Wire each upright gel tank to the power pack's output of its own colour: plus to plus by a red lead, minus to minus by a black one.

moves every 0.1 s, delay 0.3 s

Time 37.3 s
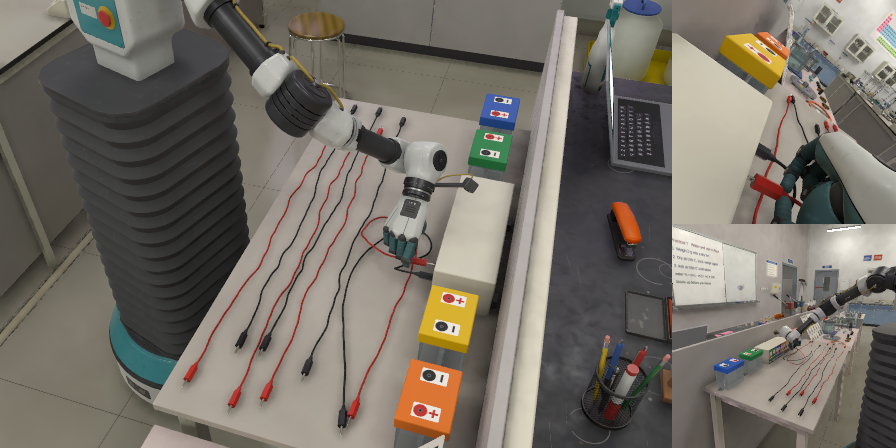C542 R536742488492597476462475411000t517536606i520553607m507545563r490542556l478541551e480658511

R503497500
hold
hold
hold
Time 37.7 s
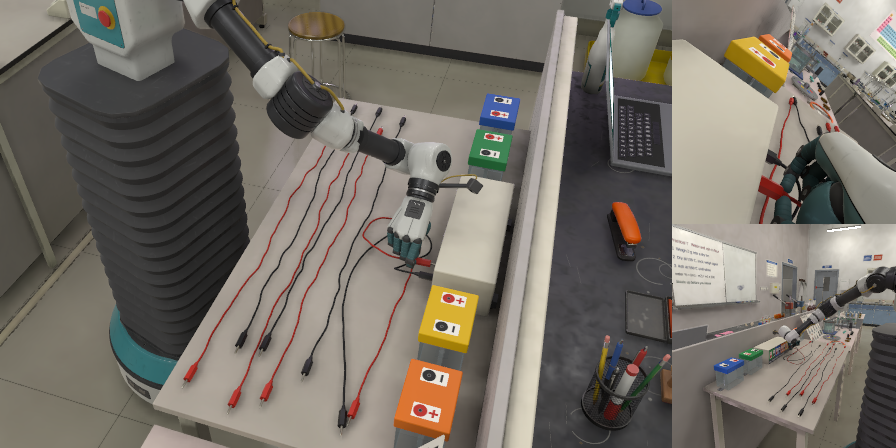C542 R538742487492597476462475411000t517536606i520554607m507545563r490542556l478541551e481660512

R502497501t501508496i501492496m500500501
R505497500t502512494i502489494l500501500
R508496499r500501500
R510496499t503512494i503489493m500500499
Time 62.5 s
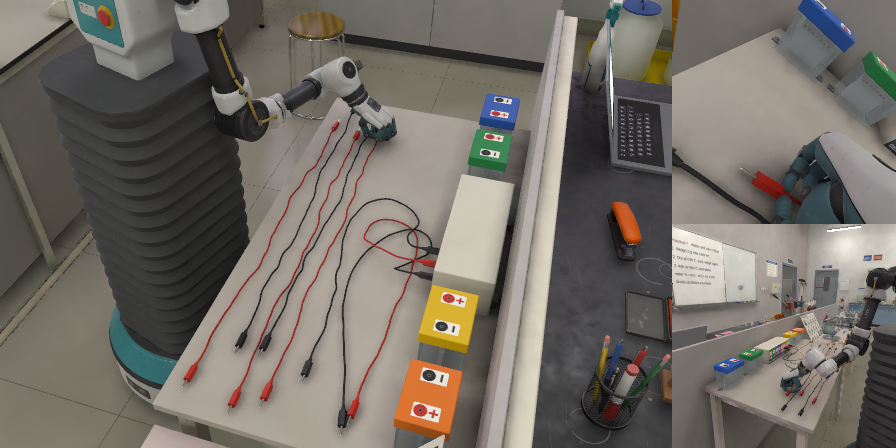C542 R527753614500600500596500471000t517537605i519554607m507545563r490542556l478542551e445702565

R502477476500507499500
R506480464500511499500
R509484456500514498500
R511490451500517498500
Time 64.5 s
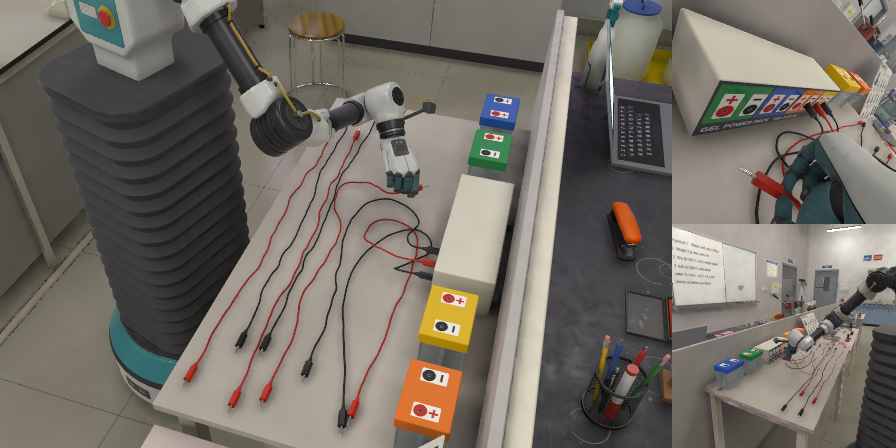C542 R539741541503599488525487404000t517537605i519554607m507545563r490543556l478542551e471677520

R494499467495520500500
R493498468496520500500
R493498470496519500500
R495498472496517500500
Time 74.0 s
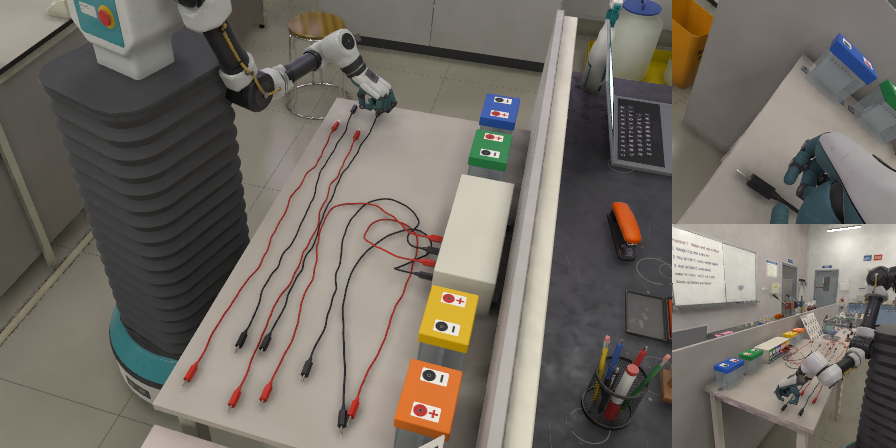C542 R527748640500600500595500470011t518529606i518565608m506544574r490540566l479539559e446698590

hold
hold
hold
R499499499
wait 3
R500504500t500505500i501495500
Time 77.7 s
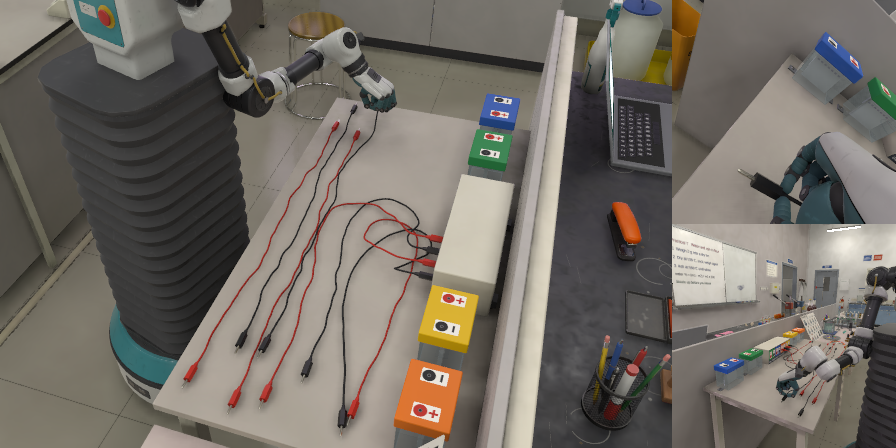C542 R529743634501600501594500467000t518535607i519554608m506544566r490541559l479541553e447699585

R519473450502509502500
R519474451501510502500
R519474451500510503500
R520474451500511504500
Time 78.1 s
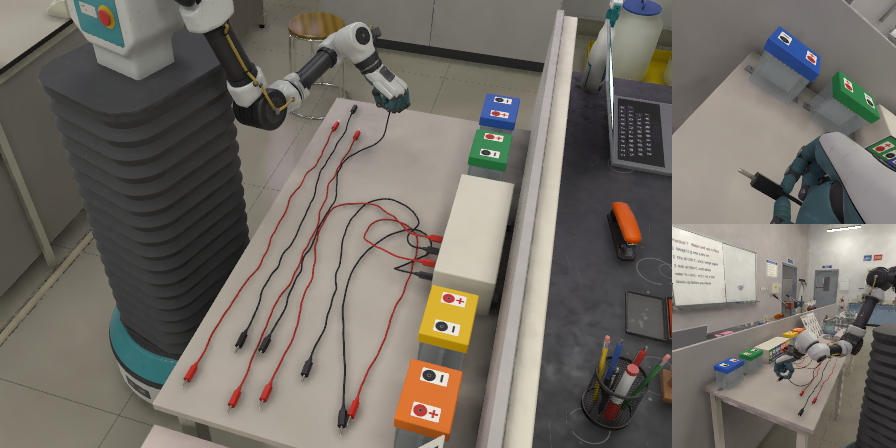C542 R536732616500600505590502456000t518535607i519554608m506544567r490542560l479541554e456699569

R520473451499512505500
R520473451498514505500
R519472453497515505500
R518472456497515505500
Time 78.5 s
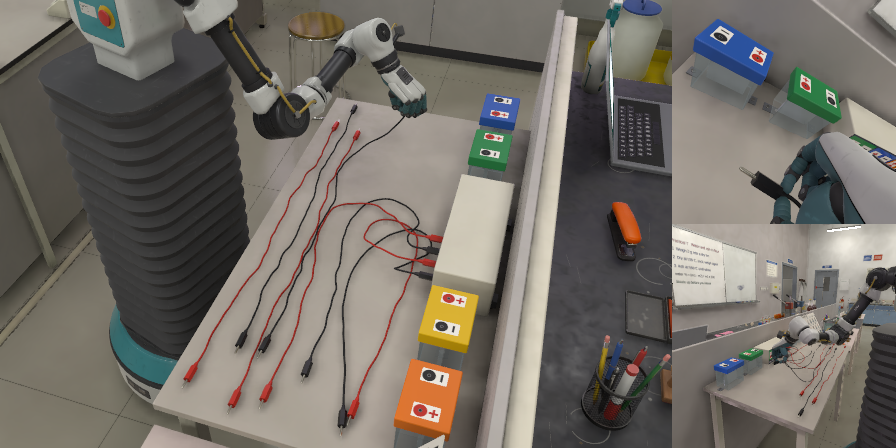C542 R544722596497600507583506445000t518535607i519554608m506544567r490542560l479541554e470691550

R516473462497514504500t500504498i500497498
R512478470497512503500t500503499i500497499
R508483480498509502500
R504490488499505501500
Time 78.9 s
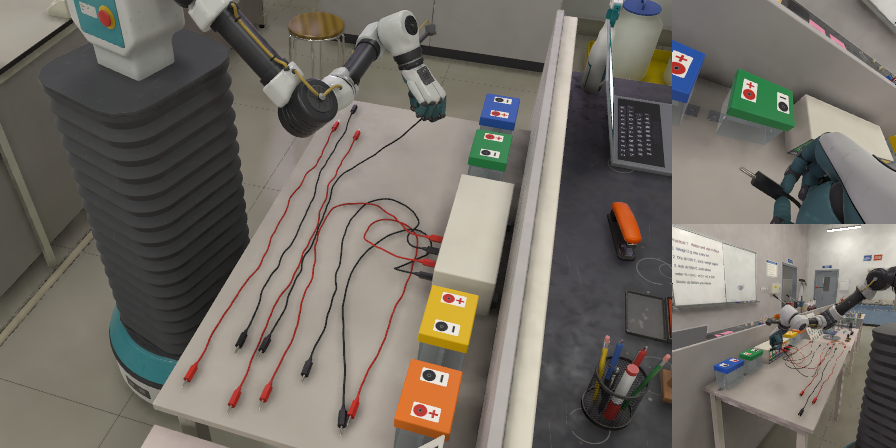C542 R552712578491600505570510429000t518535607i519554608m506544567r490542560l479541554e485674533

R501494495499502500500
hold
hold
hold
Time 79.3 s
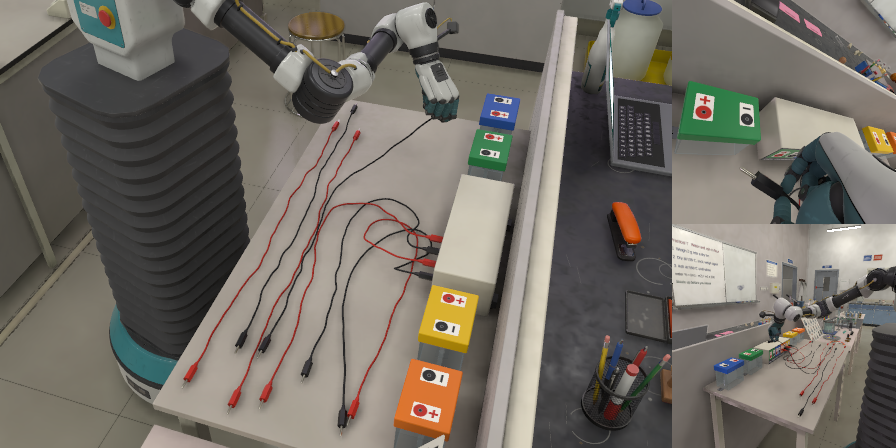C542 R556706568489599503560509421000t517536607i519554608m506544567r490542560l479541554e491661526

hold
B506502500
B515505500
B526509499
B536512499
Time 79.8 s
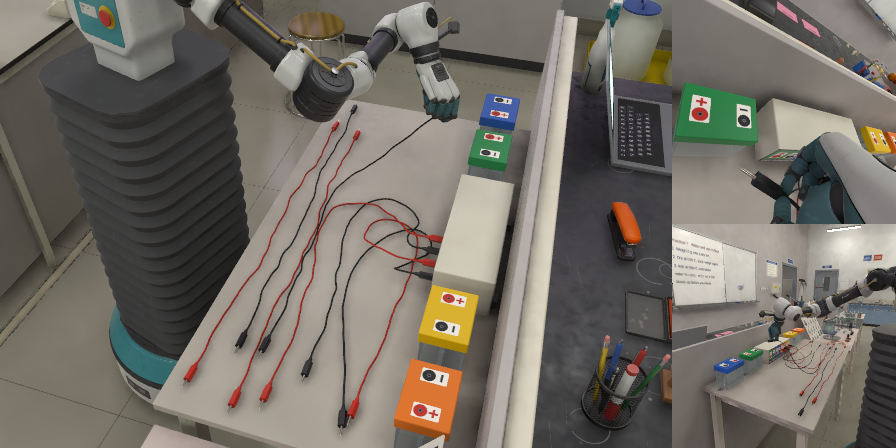C542 R556706568489599503560509420000t517536607i519554608m506544567r490542560l479541554e491660526

B543514499
B547515499
B546515499
B543514499
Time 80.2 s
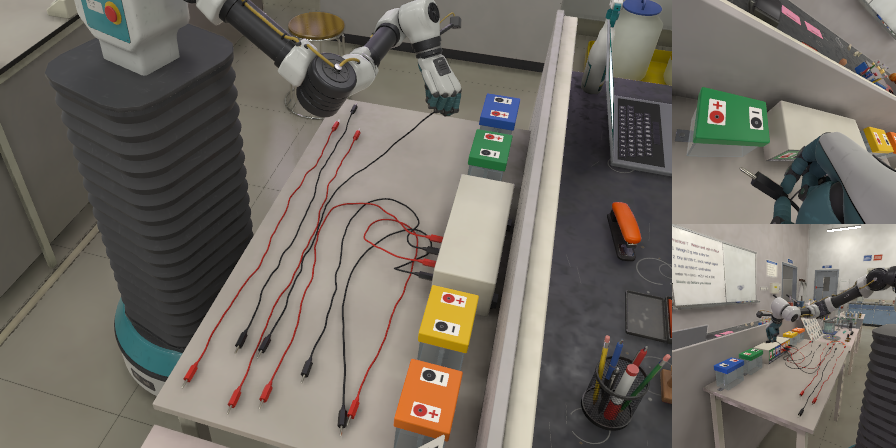C542 R559705576489599503560509420000t517536607i519554608m506544567r490542560l479541554e494661536

R499498498 B536512500
B528510500
B517506500
hold
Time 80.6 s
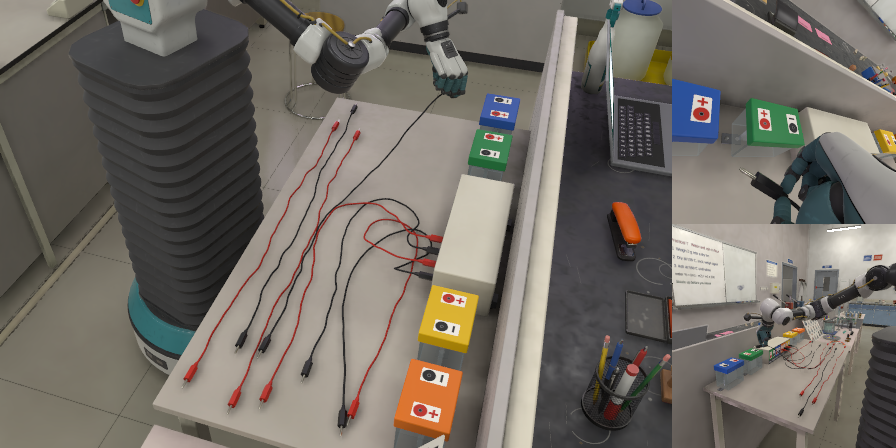C542 R565706596489599503559509420000t517536607i519554608m506544567r490542560l479541554e500660554

hold
hold
hold
hold
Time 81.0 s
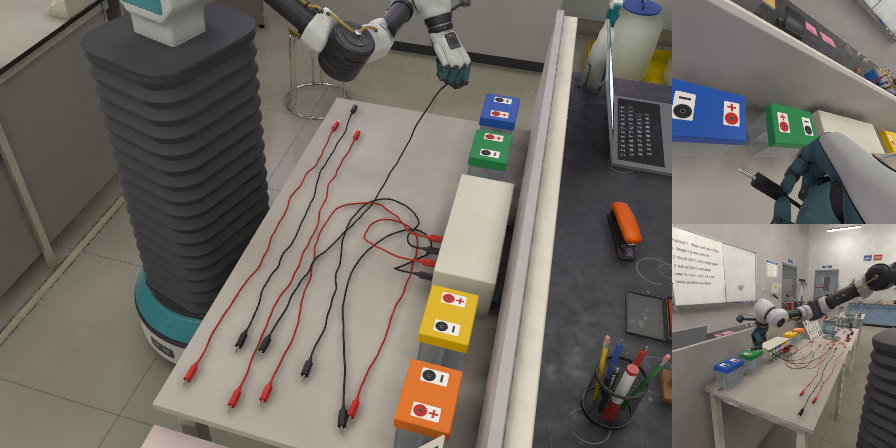C542 R568706604489599503559509420000t517536607i519554608m506544567r490542560l479541554e502660562

hold
hold
hold
hold
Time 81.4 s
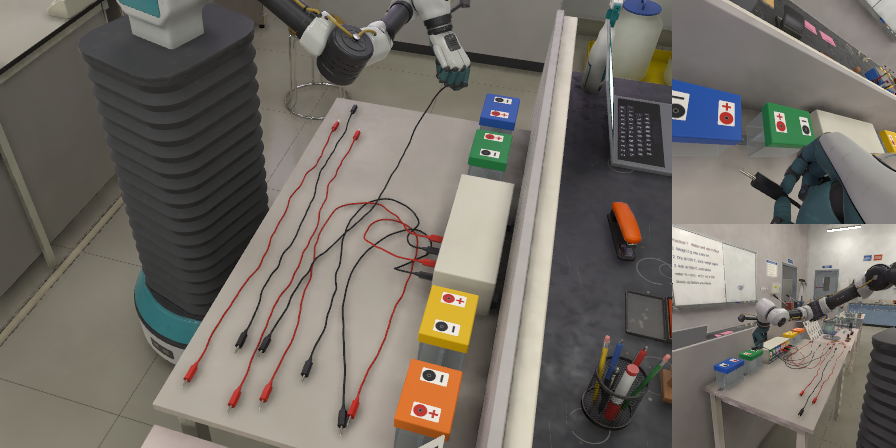C542 R567706603489599503559509420000t517536607i519554608m506544567r490542560l479541554e502661562

hold
hold
hold
hold
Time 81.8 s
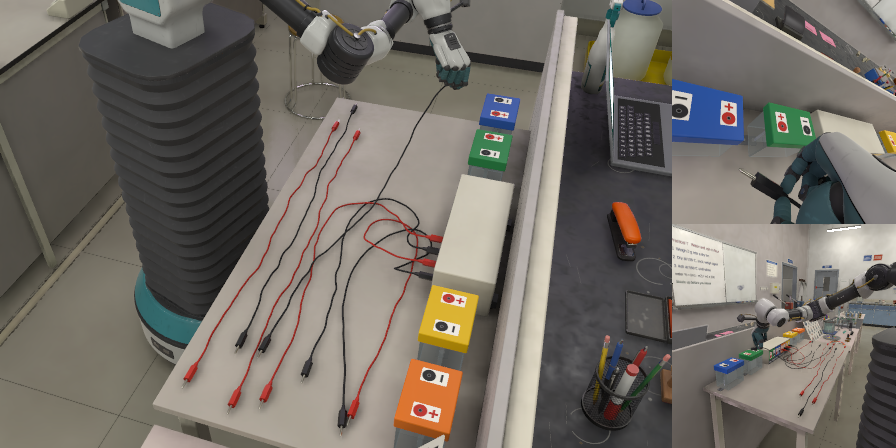C542 R568706603489599503559509420000t517536607i519554608m506544567r490542560l479541554e502661562

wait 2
R498502496499502500500
R496507491498505501500
R493515482497508501500
R490522474496511502500
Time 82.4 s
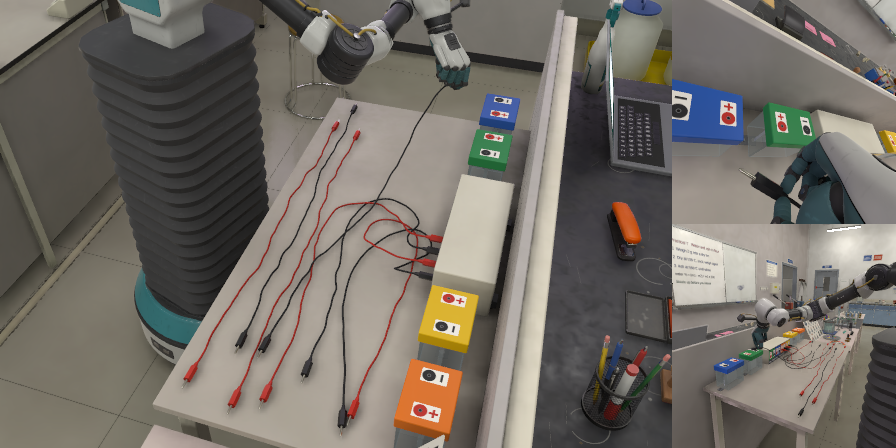C542 R568706603489599503559509420000t517536607i519554608m506544567r490542560l479541554e502661562

R487528465495515502500
R485531460494518502500
R484530456493518502500
R482528455492518501500
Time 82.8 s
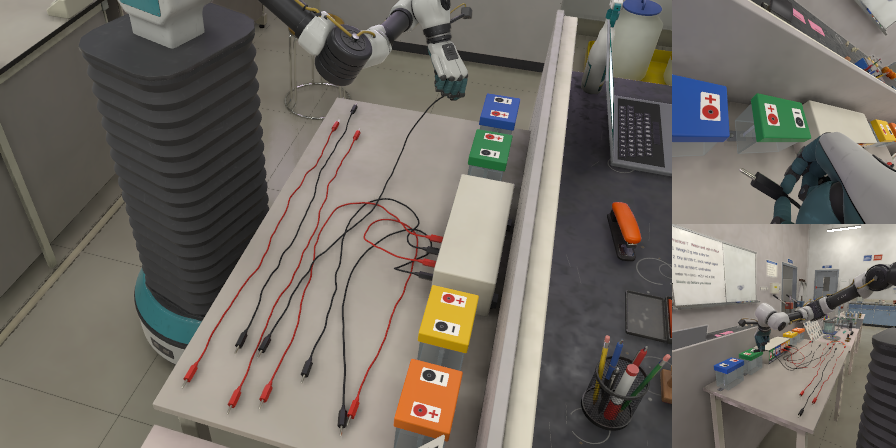C542 R566711597488599500551507414000t517536607i519554608m506544567r490542560l479541554e501660559

R481526453492518500500
R480524453491517500500
R480521452491517500500
R479519451491517499500
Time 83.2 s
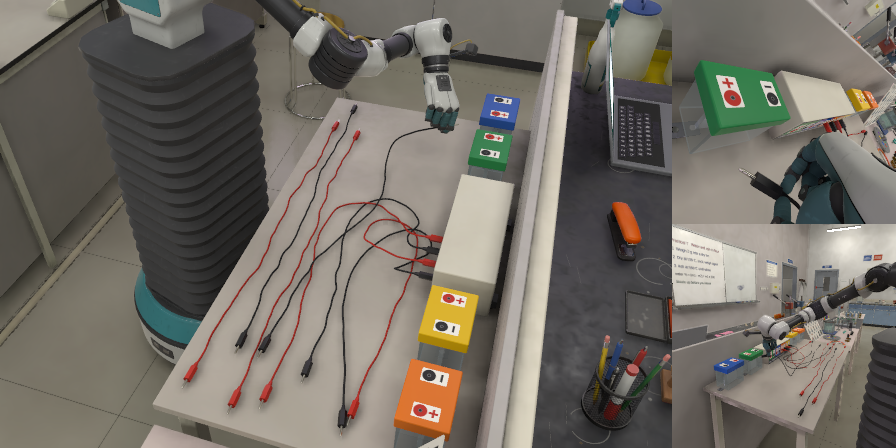C542 R560724580485599495529500404000t517536607i519554608m506544567r490542560l479541554e498659555

R478516450491516497500
R477513449490515497500
R477510449490515497500
R478508450491515496500
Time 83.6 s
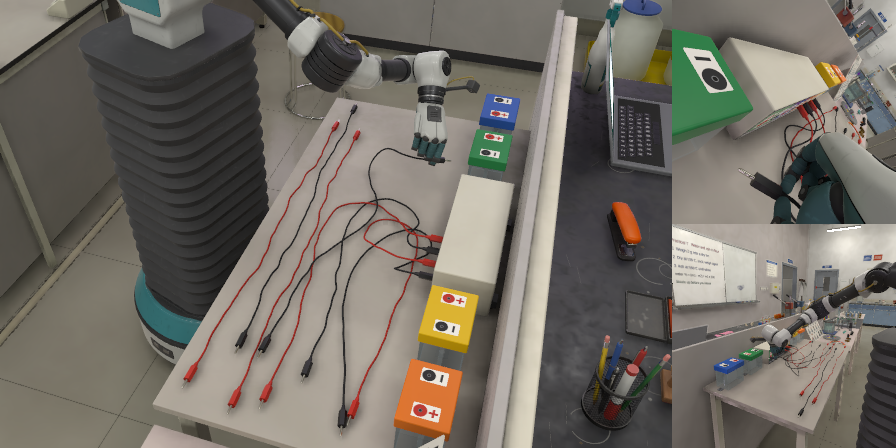C542 R552734560484598487506488401000t517536607i519554608m506544567r490542560l479541554e495658550

R479506450492515494500
R481504451493514493500
R487502456496512493500
R494501464498509494500t501504498
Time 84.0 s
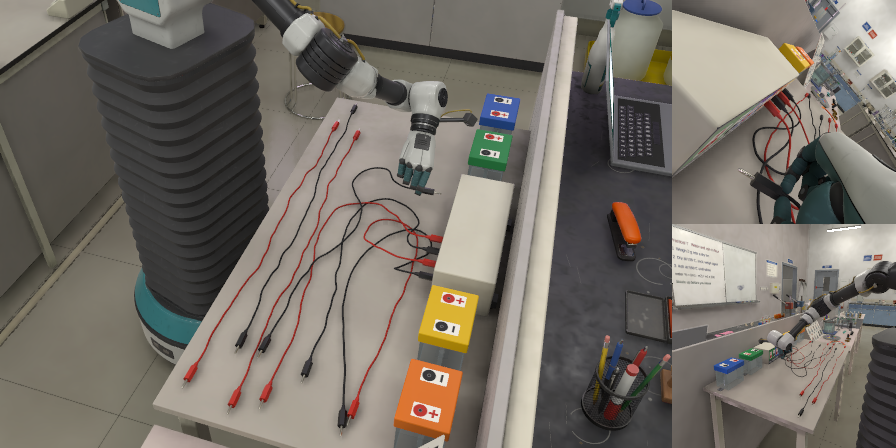C542 R544739539485596478484476404000t517536607i519554608m506544567r490542560l479541554e493654545

R501500474500506495500i501496498
R506500483500503496500t500503498i500497498
R509498491
R507498497
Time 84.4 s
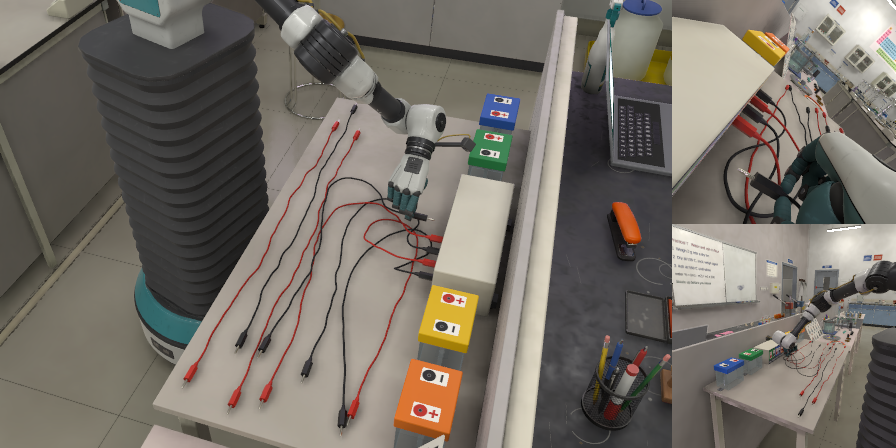C542 R539742521490596475466473410000t517536607i519554608m506544567r490542560l479541554e493649542

R504497500500500500500
hold
hold
hold
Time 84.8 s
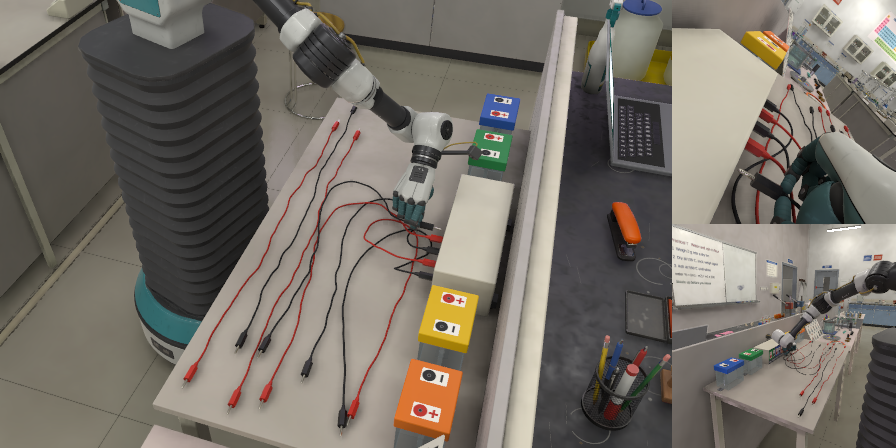C542 R543742516492597475463474411000t517536606i519554608m506544567r490542560l479541554e492652543

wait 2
R498496503
hold
R499496502
hold
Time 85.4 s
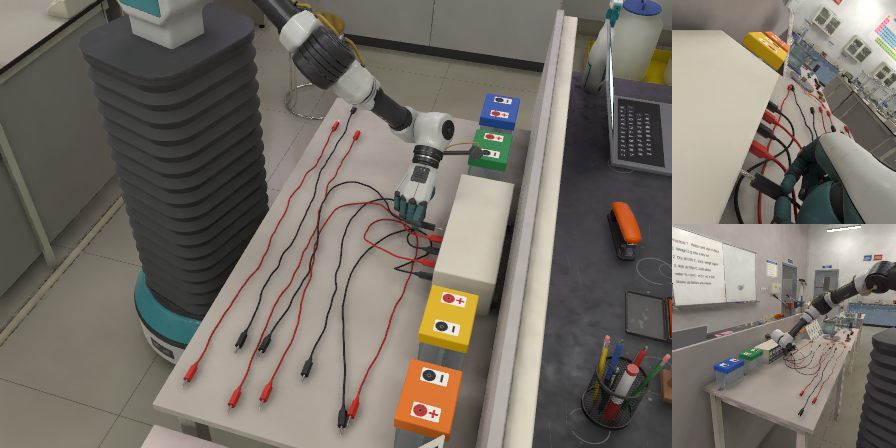C542 R543742516492597475463474411000t517536606i519554608m506544567r490542560l479541554e492652543

hold
hold
R500497501
R501497501
R502497500
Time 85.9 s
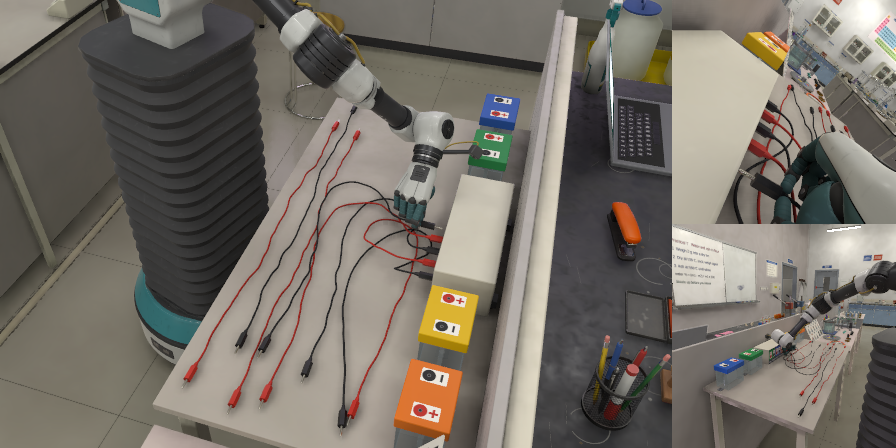C542 R543742516492597475463474411000t517536606i519554608m506544567r490542560l479541554e492652543

R503497500
R503497500
R503497500
R503497500
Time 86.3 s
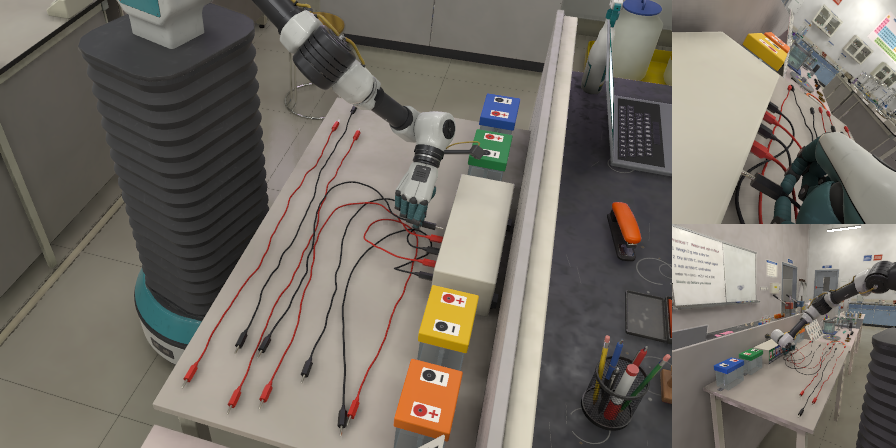C542 R544742516492597475463474411000t517536606i519554608m506544567r490542560l479541554e492653543

R503497500
R503497499
R503497500
hold
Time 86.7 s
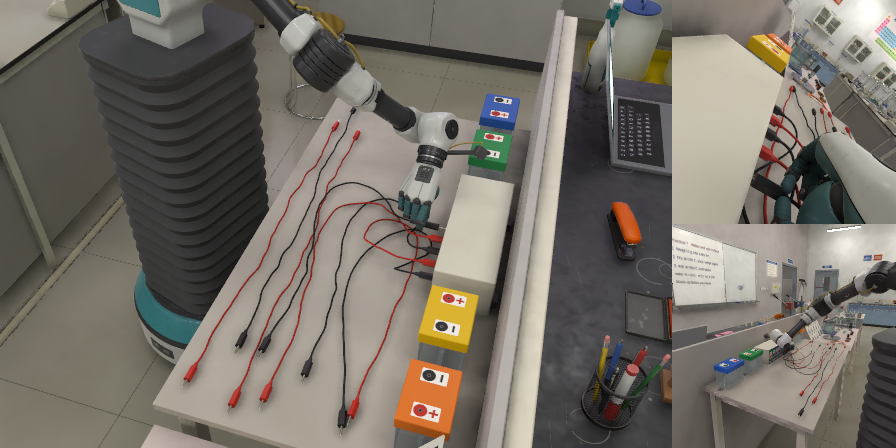C542 R546742515492597475463474411000t517536606i519554608m506544567r490542560l479541554e492655544

R501497501
Ri501497499
Rt501504498i501496498
Rt501505498m500500499r500500499l500500499
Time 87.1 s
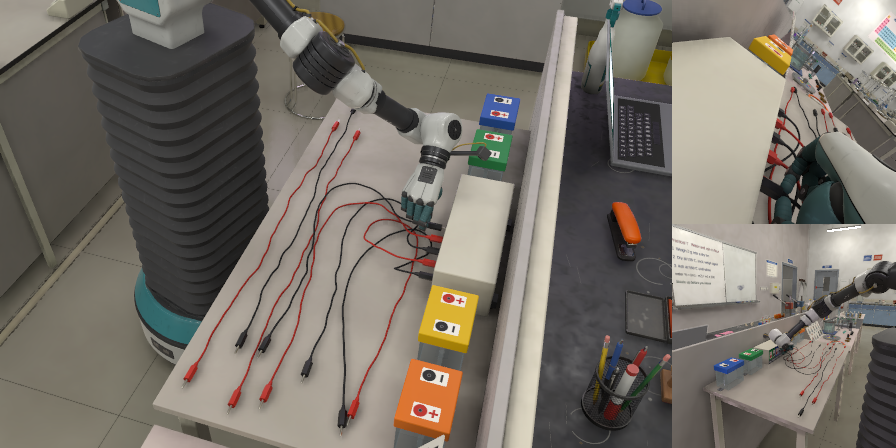C542 R547742515492597475462474411000t517536606i519554608m506544567r490542560l479541554e491657546

Rt501506498i501494497m500501498
R502497501t502510495i502491494r500501498
R504496500t502513493i502488492m500501498l500501499
R507496499m500500498r500501498l500501498
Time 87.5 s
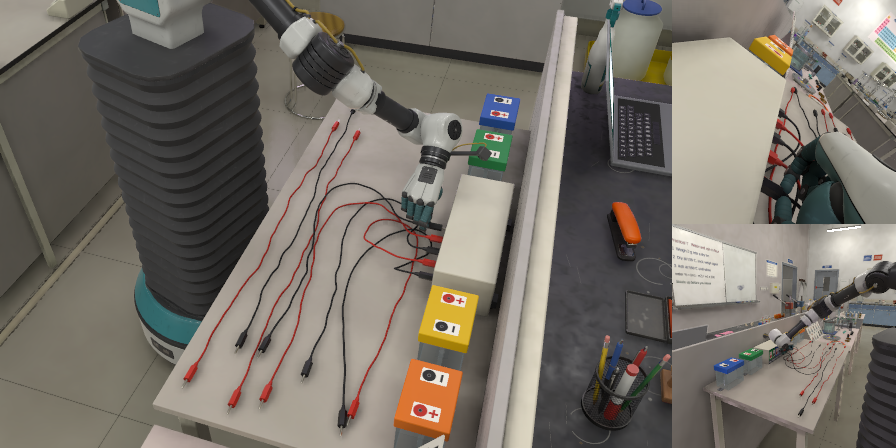C542 R547742515492597475463474411000t517536606i519554608m506544567r490542560l479541554e491657546

R509496499m500500498
R510496499r500501498
R511495499i502488493m500500499
R512495499
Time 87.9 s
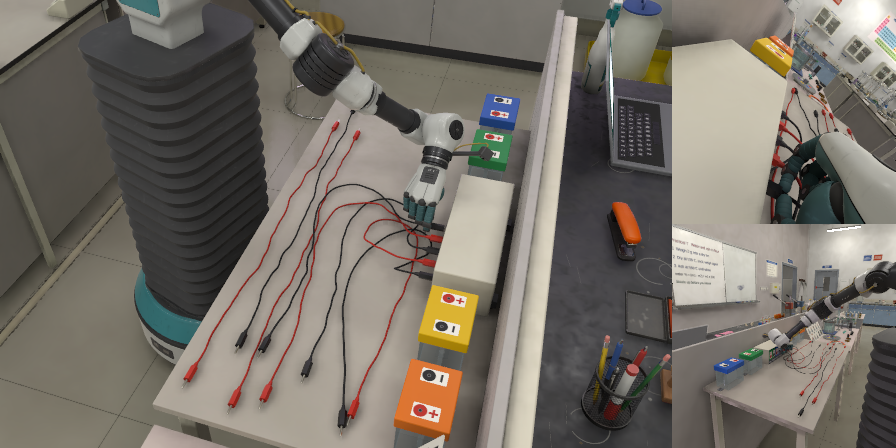C542 R548742514492597475462474411000t517538606i520553608m506545565r490543558l478541552e492659547

R510496499
hold
hold
hold
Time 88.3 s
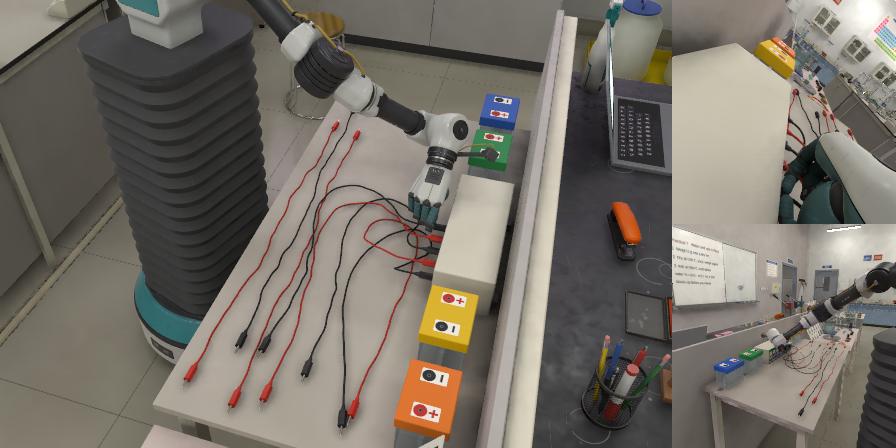C542 R550742514491597476462474411000t516538606i519553608m506545563r490543556l478542551e492663551

R506496500
R502496501
R499496502
R496497503
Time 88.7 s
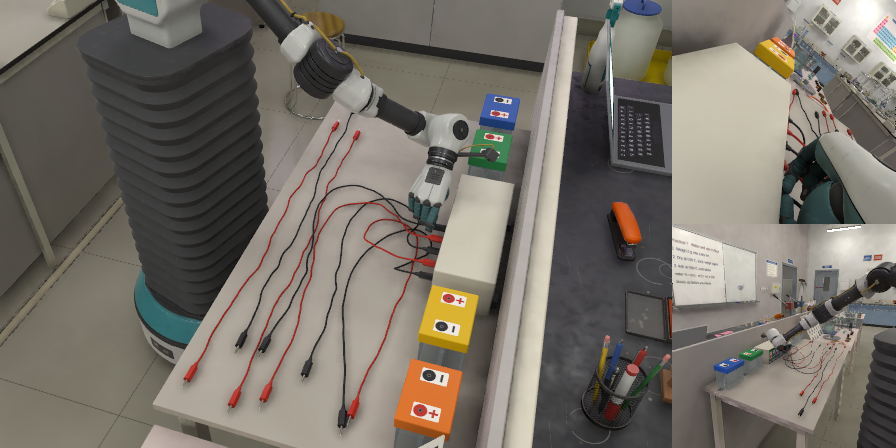C542 R550742514491597475462474411000t516538606i519554608m506545563r490543556l478542551e492664552

R496497504
hold
R497496503t502510495i502489494
Rt501506497i501493496l500500499
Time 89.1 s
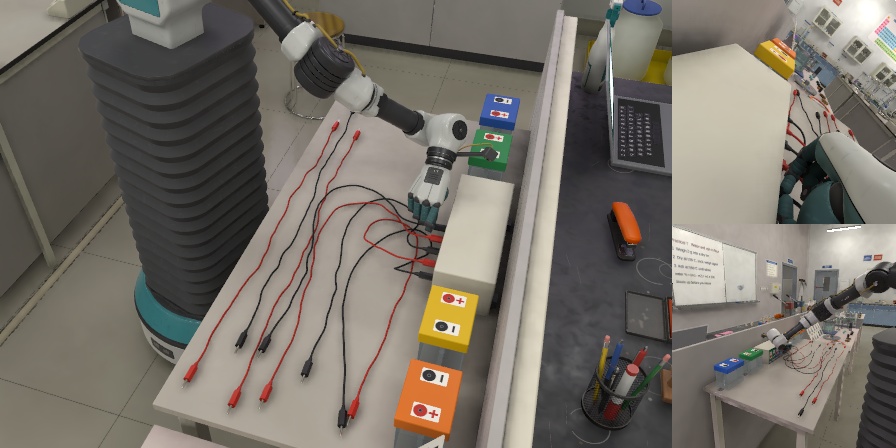C542 R550742514492597475462474411000t516538606i519553608m506545563r490543556l478542551e492661549

Rt502508496i502492495
Rt501510495i502490494
R498497501t501508496i501492495r500499501l500500501
R500497500t500501499i498499497m500499505r500499502
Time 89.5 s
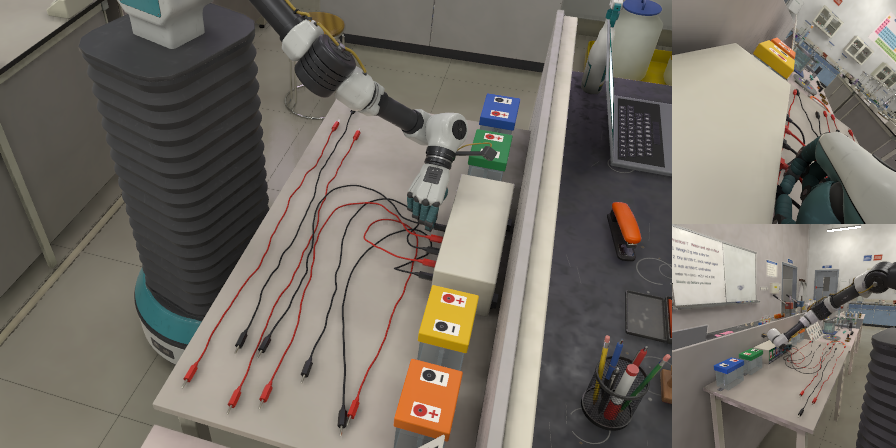C542 R550742514492597475463474411000t517538606i519553608m506545563r490543556l478542551e492659548

R500496501t500494501i498508499m500501507r500499505l501498504
R499494502t500492501i498512500m500499509r500498506l501498505
R499490505t500491501i498511501m500499507r500499504
R498487509501499500500t500496499i499505500
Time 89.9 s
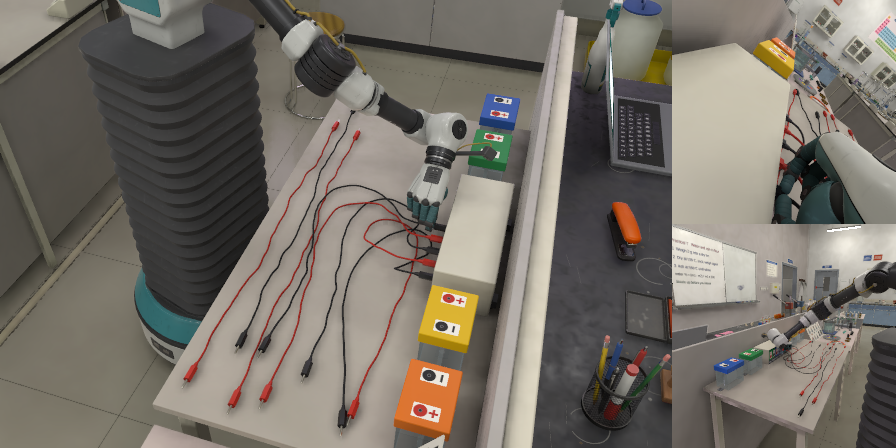C542 R550741514492597475463474411000t517537606i519553608m506544564r490543557l478542551e492660548

R498486517501496501500t500499499i500501500r500500502l500500502
R498487526502493503500
R498491537504489505500r500500502l500500502
R499496545505486506500r500500502
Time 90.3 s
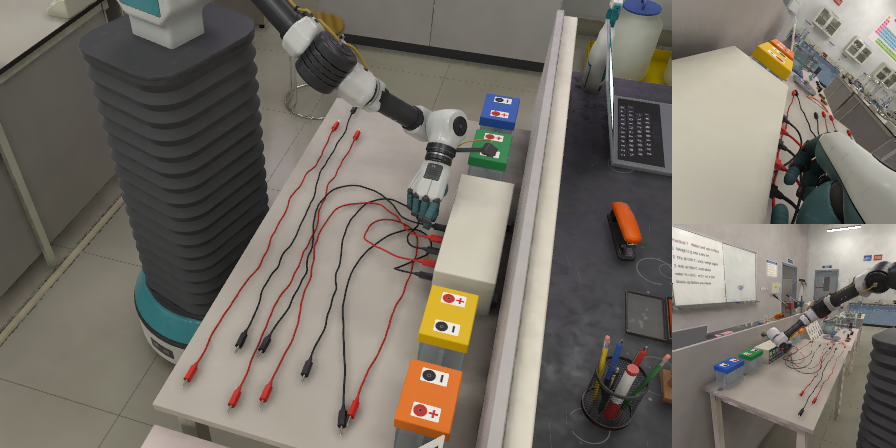C542 R550739515492597476463475411011t517528607i517565608m506543574r490541562l478539556e493656546

R499500550506484506500l501500502
R500501552506483506500r500499501
R500500551506482505500
R498499551506482504500
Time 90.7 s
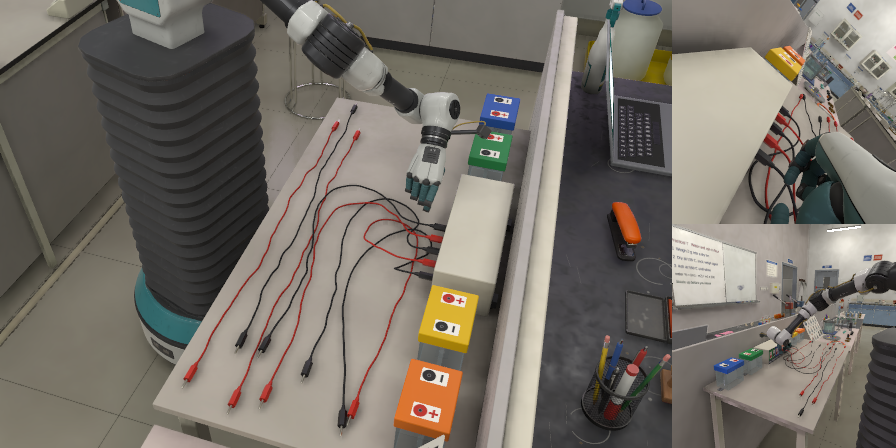C542 R550737528490597478477477405010t517529606i518565608m506543574r490541565l478539558e496647545

R497498550506482503500
R496497550506481503500
R495497550506481502500
R493496549506481502500
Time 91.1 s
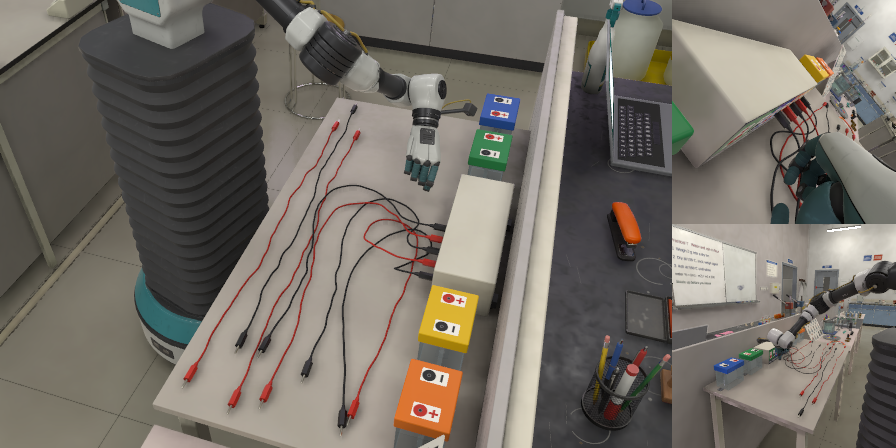C542 R549738549488598484502484401010t517529606i518565608m506543574r490540566l479539560e495652546

R491495548506481501500
R490494546507481500500
R488494544507481499500
R486494543506481499500
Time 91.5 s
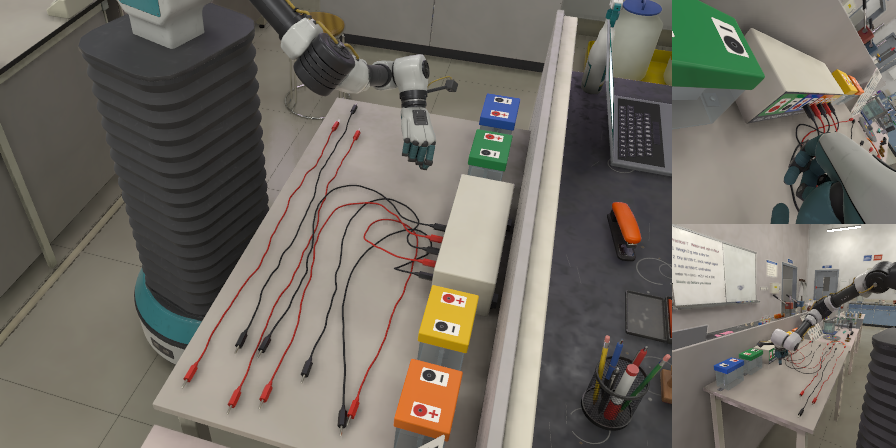C542 R547737568488599488528492404010t517529606i518565608m506543574r490540566l479539560e491659547

R484495542506481499500
R482496541506481498500
R480497538506481498500
R476498535506482498500
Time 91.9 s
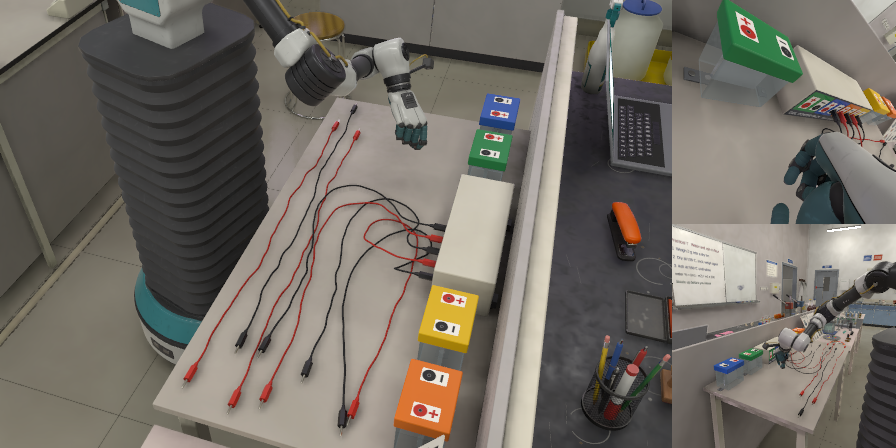C542 R543735586491599494552500414010t517529606i518565608m506543574r490540566l479539560e486666548

R473499532505481497500
R470502528505481497500
R465505523503481497500
R462508517501481497500
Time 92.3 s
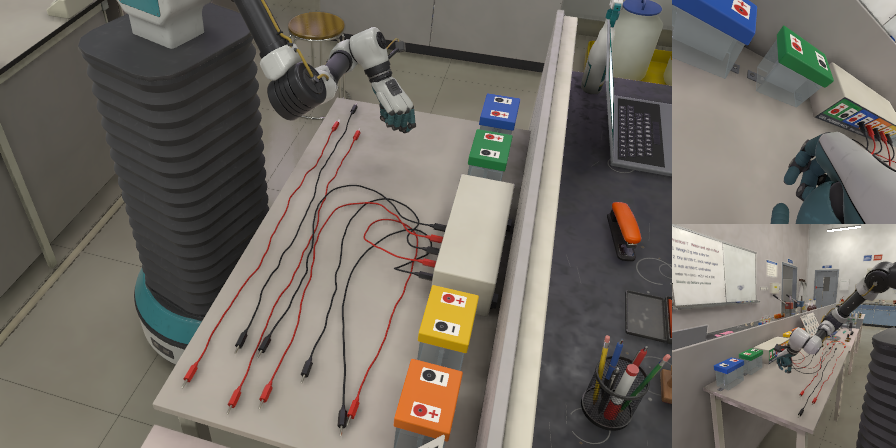C542 R535734601494600500572504431010t517529606i518565608m506543574r490540566l479539560e476677551

R461512512500482497500
R465517507499484497500
R473520503498488498500
R482522501498492499500
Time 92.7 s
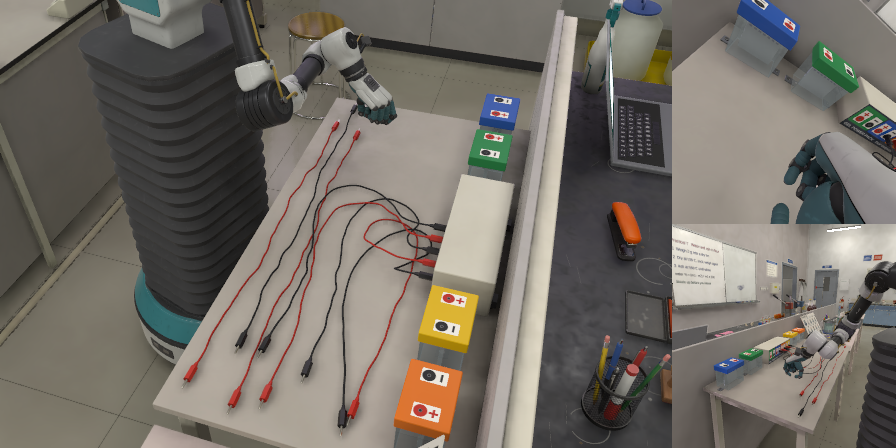C542 R522736610497600503588504452010t517529606i518565608m506543574r490540566l479539560e456688553

R491519500499495500500
R497515500
R500509500
hold
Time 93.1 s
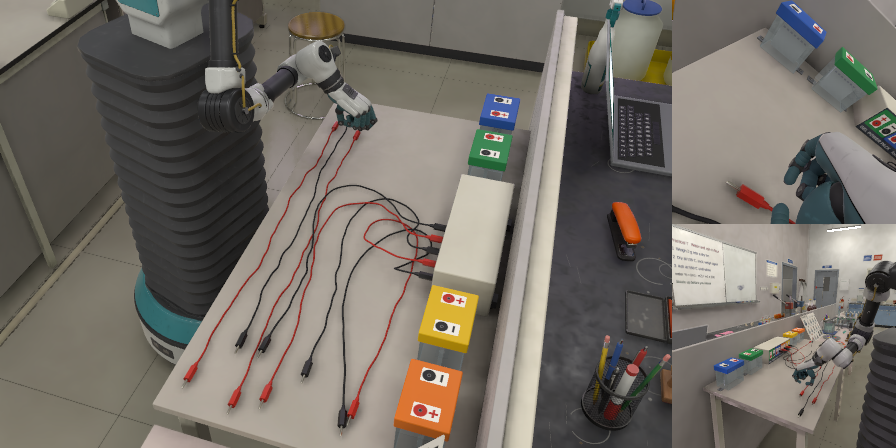C542 R511743611500600500595500468010t517529606i518565608m506543574r490540566l479539560e437691556

hold
hold
hold
hold
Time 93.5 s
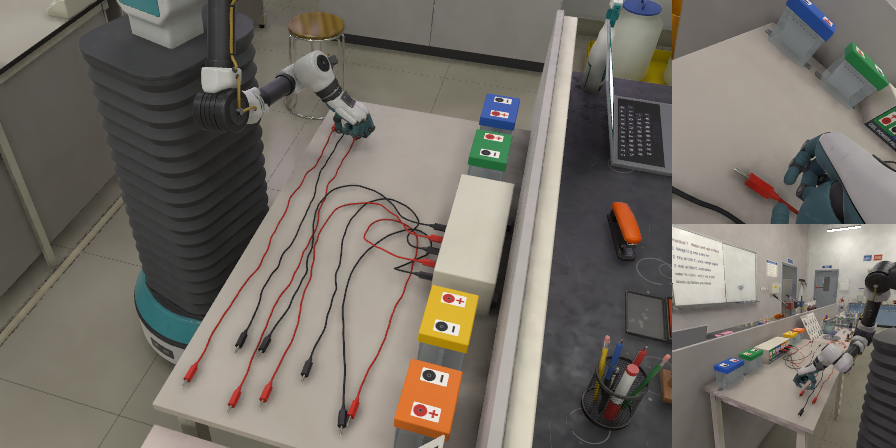C542 R510748611500600500595500470010t517529606i518565608m506543574r490540566l479539560e436691556

R501500501
hold
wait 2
R501505502499500499500t500505500i500495500
R502510503
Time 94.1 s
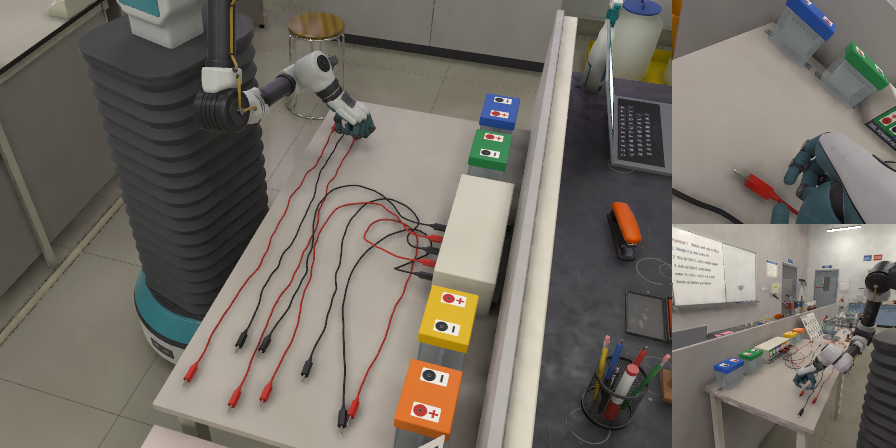C542 R511748611500600500595500470010t517529606i518565608m506543574r490540566l479539560e436691556

R502512503i501495500
R501509502i501495500
R500506501t500501500i501495500
R499504501t500502500i500495500
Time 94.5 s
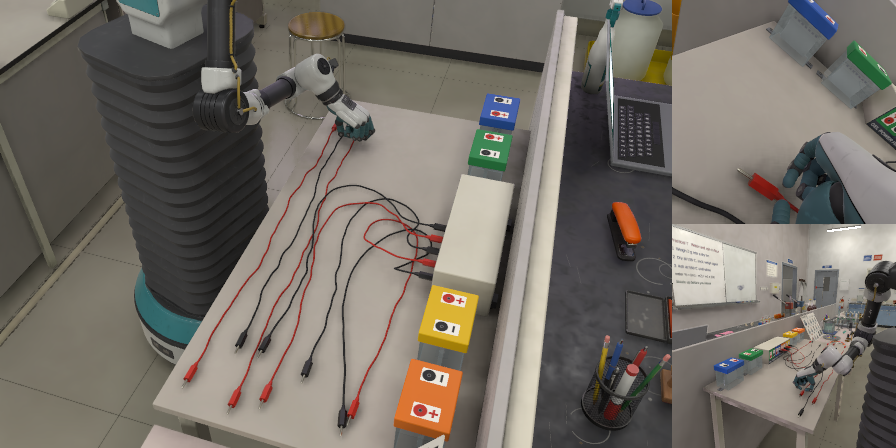C542 R511751611501600500595499470004t517533606i518561608m506543574r490540566l479539560e435692558

Rt500499500i500499500
Rt500500499i500498499m500500499l500500499
Rt501503498i501496498m500500497r500500497l500500497
Rt501504498
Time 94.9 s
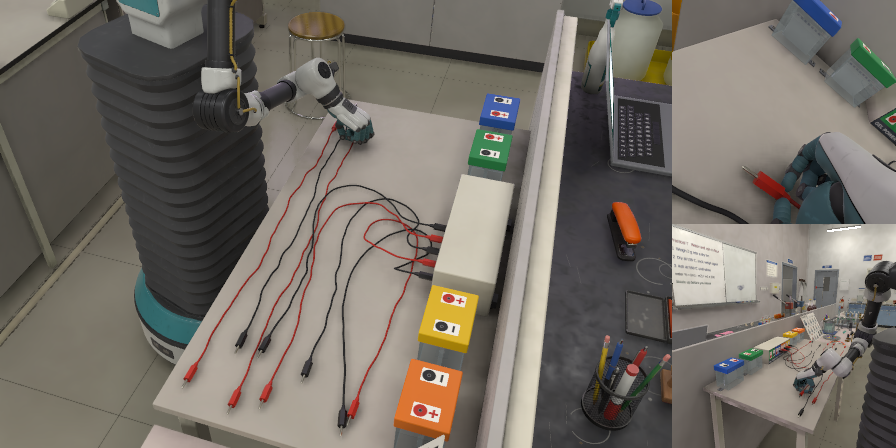C542 R512753611501600500595499470000t517535606i519556608m506543574r490540566l479539560e435693559

Rt501505499i501496499m500500497r500500497l501500497
Rm500500497r500500497l501501498
Ri500496499m500500497l501501498
Rt500504498m500500497r500500497l500500498
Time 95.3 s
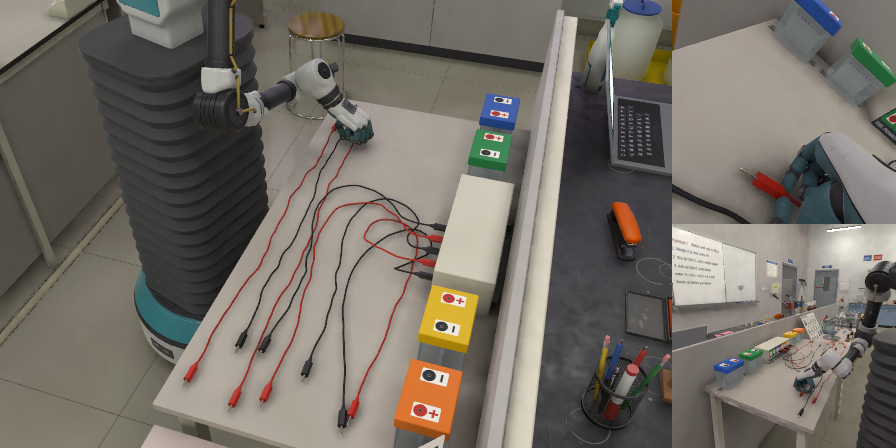C542 R512753611501600500595499470000t518535605i519555607m507543571r490540563l479539557e435693559

Rm500500497l500500498
Ri501495498m500500497r500500497l500500498
hold
Rm500501498r499501498l500501498
